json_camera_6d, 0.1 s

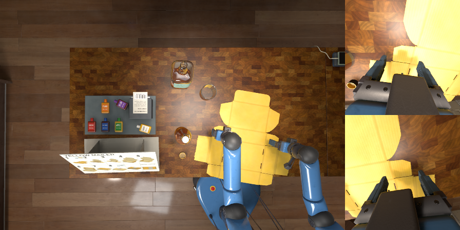R 575 152 1106, -3 -8 100, 99 17 4, 85. L 264 97 1102, 5 -7 100, 99 17 -3, 85. Base. Camera 1175, 1 -2 -100
{"right": {"position": [0.575, 0.152, 1.106], "rotation": [0.168, -0.983, -0.075, 0.985, 0.166, 0.040], "gripper": 0.085}, "left": {"position": [0.264, 0.097, 1.102], "rotation": [0.165, -0.983, -0.077, 0.985, 0.168, -0.034], "gripper": 0.085}, "base": [0.000, 0.000, 0.000]}

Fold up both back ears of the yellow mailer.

{"right": {"position": [0.570, 0.150, 1.106], "rotation": [0.174, -0.982, -0.079, 0.984, 0.170, 0.050], "gripper": 0.085}, "left": {"position": [0.265, 0.097, 1.101], "rotation": [0.166, -0.983, -0.081, 0.985, 0.169, -0.032], "gripper": 0.085}, "base": [0.000, 0.000, 0.000]}
